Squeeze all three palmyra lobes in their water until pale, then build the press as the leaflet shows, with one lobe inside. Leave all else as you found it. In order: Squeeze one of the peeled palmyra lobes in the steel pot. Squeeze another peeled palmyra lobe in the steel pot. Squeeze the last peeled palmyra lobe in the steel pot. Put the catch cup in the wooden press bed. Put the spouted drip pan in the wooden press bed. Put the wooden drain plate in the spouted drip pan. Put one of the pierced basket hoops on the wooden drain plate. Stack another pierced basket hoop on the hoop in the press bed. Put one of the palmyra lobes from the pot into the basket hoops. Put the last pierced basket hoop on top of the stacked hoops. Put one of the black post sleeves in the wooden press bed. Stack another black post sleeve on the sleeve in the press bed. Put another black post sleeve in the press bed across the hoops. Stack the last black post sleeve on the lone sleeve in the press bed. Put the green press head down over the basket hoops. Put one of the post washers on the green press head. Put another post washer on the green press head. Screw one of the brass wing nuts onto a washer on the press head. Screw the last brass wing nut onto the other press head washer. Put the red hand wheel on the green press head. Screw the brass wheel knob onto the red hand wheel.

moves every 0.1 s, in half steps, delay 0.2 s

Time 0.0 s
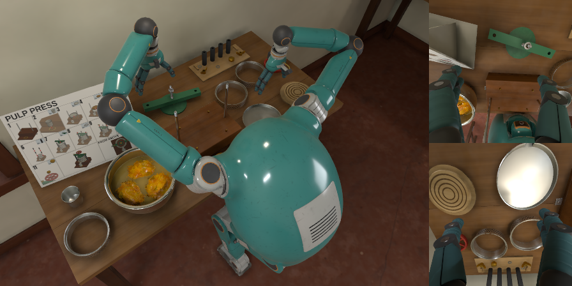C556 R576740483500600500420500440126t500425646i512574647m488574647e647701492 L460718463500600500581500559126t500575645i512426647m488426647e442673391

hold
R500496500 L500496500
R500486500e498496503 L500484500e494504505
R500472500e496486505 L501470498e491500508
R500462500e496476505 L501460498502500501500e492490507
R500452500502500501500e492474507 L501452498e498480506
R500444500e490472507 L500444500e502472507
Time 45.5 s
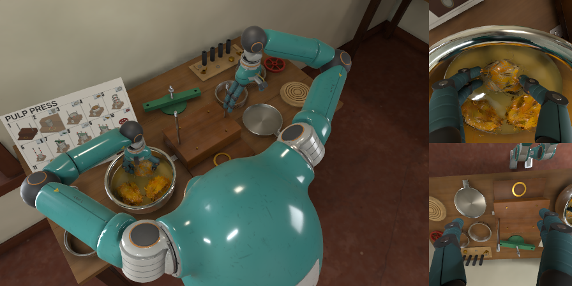C556 R540700426500600500419500441126t500425646i512574647m488574647e608670435 L449759392498600501600501503062t500540645i512461646m488460646e403683335

L499512494
L499546496m500503501
L501556496m500502501
Lt500498500
L499512492e498498498
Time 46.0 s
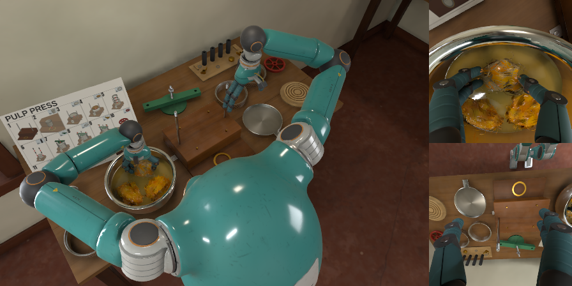C556 R540700426500600500419500441126t500425646i512574647m488574647e608670435 L449759392499600501600501503062t500540646i512461646m488461646e403684335

L499484492
L499512496
L500546498
L501556496m500502500
L501550492
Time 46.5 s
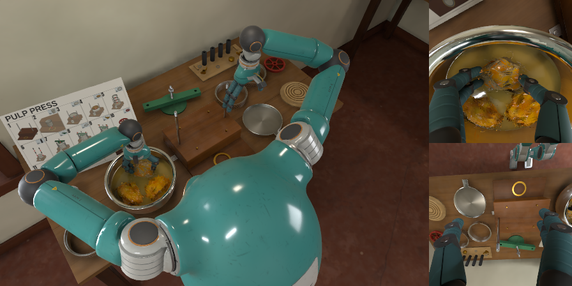C556 R539700426500600500419500441126t500425646i512574647m488574647e608670435 L449759392499600501600501502062t500540646i512461647m488461647e403683335

L499512492m500503501
L499484492
L499512494
L499544496
L501556496i500502500
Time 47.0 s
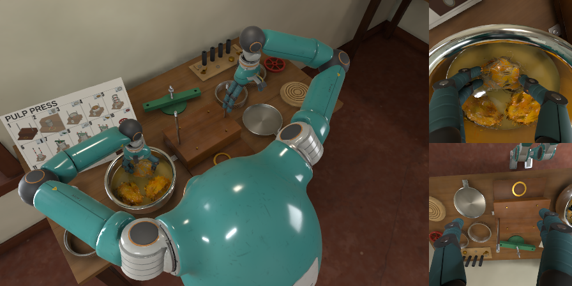C556 R539700427500600500419500441126t500425646i512574647m488574647e608670435 L449758392499600500600501502061t500540646i512461647m488462647e403682335

hold
L499512492
L499484492i500504501
L499512496
L500544498
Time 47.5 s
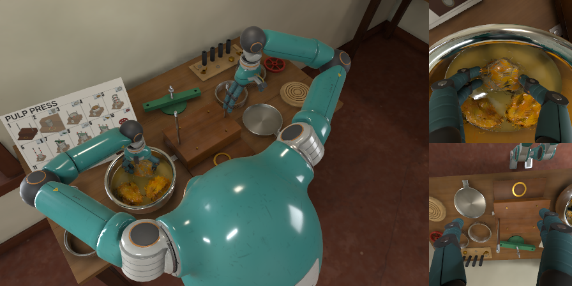C556 R539701427500600499419500441126t500425646i512574647m488574647e608670435 L449757392499600500600501502062t500540646i512461647m488462647e403682335

L501556496
hold
L499510492
L499484492e493482495
L499512496
